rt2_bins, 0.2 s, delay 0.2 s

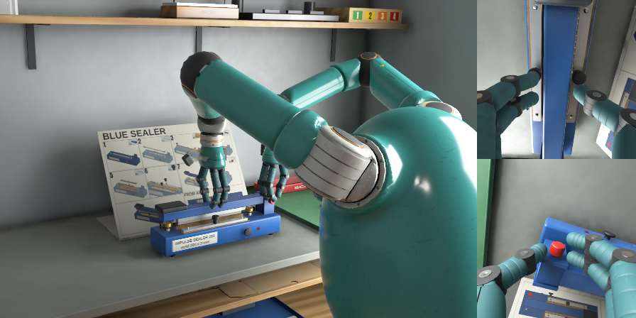R 419 -143 117, 1 0 -100, -5 100 0, 20, tips 0 -19 144, 12 19 146, -12 19 146. L 510 12 116, -1 0 -100, 95 -31 -1, 37, tips 0 27 144, 12 -27 146, -12 -27 146. Base. Camera -426 1056 578, 61 -75 -24, -77 -64 2

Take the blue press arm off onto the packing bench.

0 128 128 127 128 128 128 229 128 129 128 128 127 128 128 127 128 128 128 128 128 128 128 174 128 128 128 128 128 128 128 128 128 128 128 128
